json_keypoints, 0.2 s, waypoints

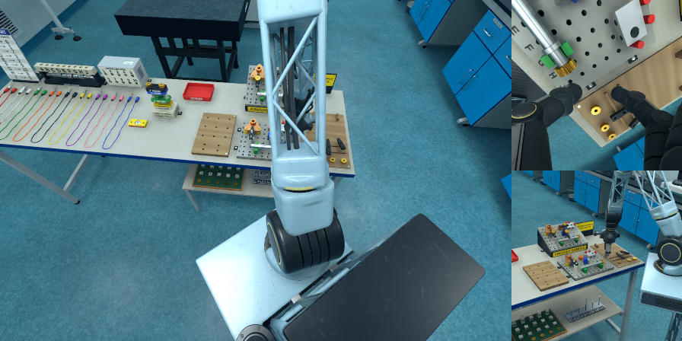R 443 -350 112, 10 -25 -96, 31 -91 27, 40, tips 0 -33 176, 30 122 160, 0 30 178, -30 122 159. Camera -3 165 876, 44 -29 -85, -55 -83 0
{"arm": {"points": [430.7, -319.7, 227.7, 433.6, -322.7, 104.1, 451.9, -377.1, 120.2], "thumb": [0.0, -32.6, 175.9], "index": [30.3, 121.8, 159.6], "middle": [0.0, 30.4, 177.9], "ring": [-30.3, 122.0, 159.5]}}

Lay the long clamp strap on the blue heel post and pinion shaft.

{"arm": {"points": [420.2, -371.5, 229.7, 421.6, -364.7, 106.3, 419.2, -423.3, 117.4], "thumb": [0.0, -32.3, 175.8], "index": [30.3, 125.5, 156.0], "middle": [0.0, 30.5, 177.8], "ring": [-30.3, 125.4, 156.1]}}
